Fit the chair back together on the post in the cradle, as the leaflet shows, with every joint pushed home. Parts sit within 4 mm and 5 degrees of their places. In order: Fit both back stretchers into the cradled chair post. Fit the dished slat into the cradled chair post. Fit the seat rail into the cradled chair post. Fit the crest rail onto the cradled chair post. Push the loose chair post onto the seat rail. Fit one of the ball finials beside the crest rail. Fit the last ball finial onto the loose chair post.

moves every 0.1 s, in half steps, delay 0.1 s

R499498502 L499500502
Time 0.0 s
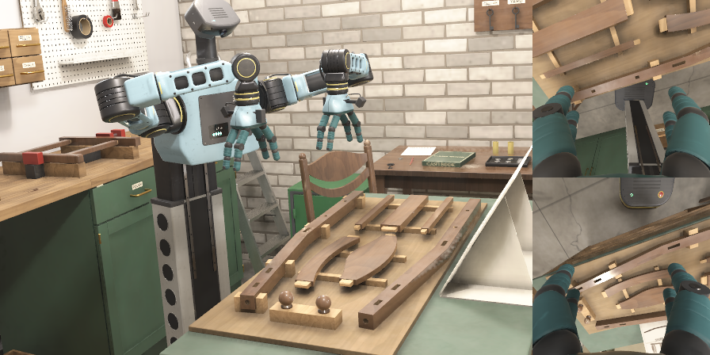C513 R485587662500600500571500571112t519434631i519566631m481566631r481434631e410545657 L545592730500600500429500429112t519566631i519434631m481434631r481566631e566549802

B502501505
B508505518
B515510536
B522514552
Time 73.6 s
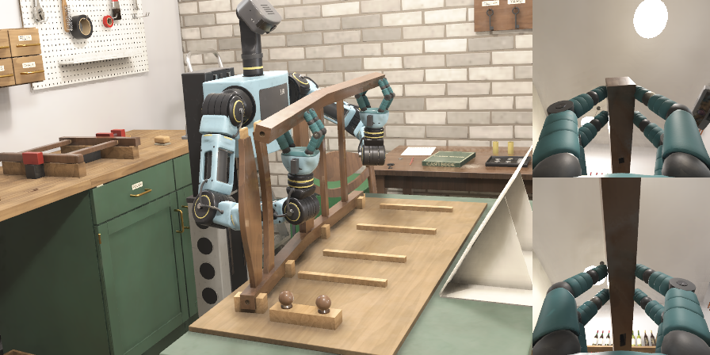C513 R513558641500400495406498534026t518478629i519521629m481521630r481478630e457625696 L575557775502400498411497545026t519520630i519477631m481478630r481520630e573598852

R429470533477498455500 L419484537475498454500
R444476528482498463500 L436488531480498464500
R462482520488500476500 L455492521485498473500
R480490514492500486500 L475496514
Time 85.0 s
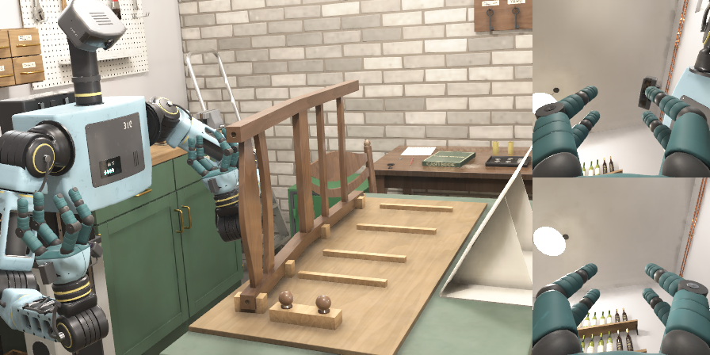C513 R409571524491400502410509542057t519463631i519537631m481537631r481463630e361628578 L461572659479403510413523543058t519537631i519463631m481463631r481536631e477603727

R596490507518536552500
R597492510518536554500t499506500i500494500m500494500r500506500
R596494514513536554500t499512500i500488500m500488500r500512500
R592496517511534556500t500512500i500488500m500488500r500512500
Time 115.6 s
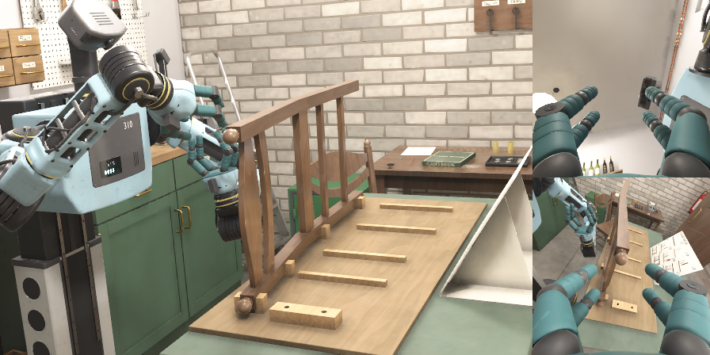C513 R468547562540545580591470471058t518463631i519537631m481537631r481463631e387570534 L461572659479403510413523543058t519537631i519463631m481463631r481536631e477603727

hold
hold
hold
hold
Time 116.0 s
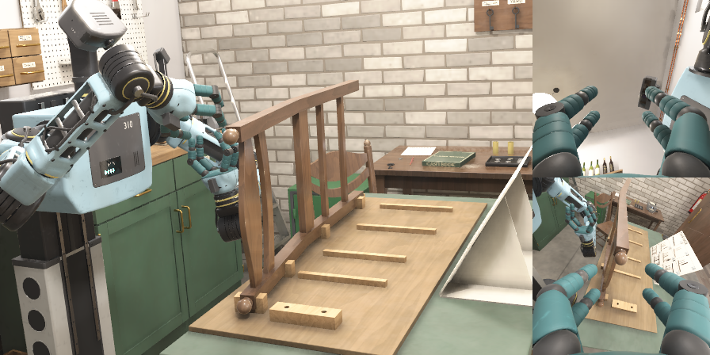C513 R468547562540545579591470471058t518463631i519537631m481537631r481463631e387569534 L461572659479403510413523543058t519537631i519463631m481463631r481536631e477603727

hold
hold
hold
hold
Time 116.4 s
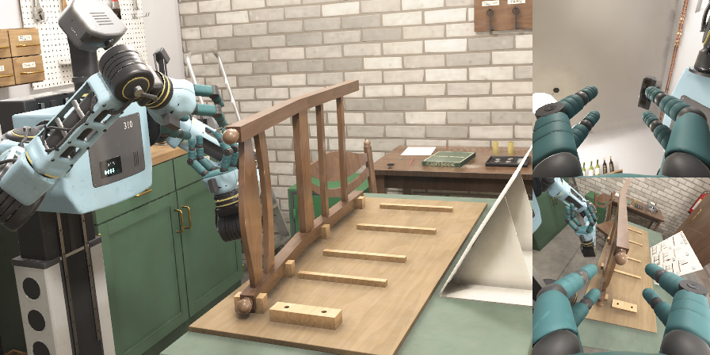C513 R468547562540545579591470471058t518463631i519537631m481537631r481463631e387569534 L461572659479403510413523543058t519537631i519463631m481463631r481536631e477603727

done
